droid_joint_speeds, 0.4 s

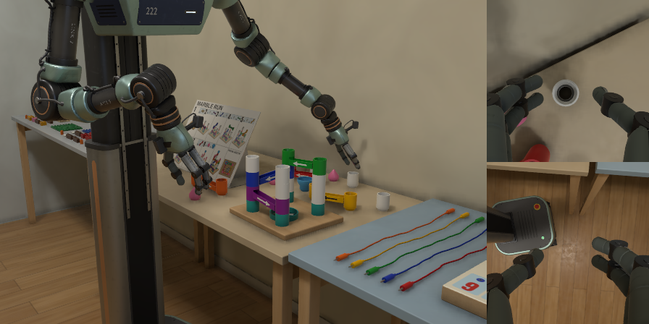R joints -17 6 122 27 -100 15, 333 -175 235, 6 35 -94, 99 -12 1, 55, tips 0 -37 146, 12 35 147, -12 36 146. L joints -19 46 64 33 -28 132, 328 671 95, 35 36 -86, 72 -70 0, 57, tips 0 38 145, 12 -37 146, -12 -37 147. Torso joints 886. Base. Camera 1064 -935 566, -59 77 -26, 79 61 -1

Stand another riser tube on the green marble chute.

[0.00, 0.00, 0.00, 0.00, 0.00, 0.00, 0.56, 0.000, 0.000, 0.000, 0.000, 0.000, 0.000, 0.000, 0.000, 0.000, 0.15, -0.12, -0.24, 0.05, 0.09, -0.23, 0.62, 0.000, -0.013, 0.000, 0.000, 0.014, 0.000, 0.000, 0.013, 0.000, 0.000, 0.000, 0.000, 0.000]
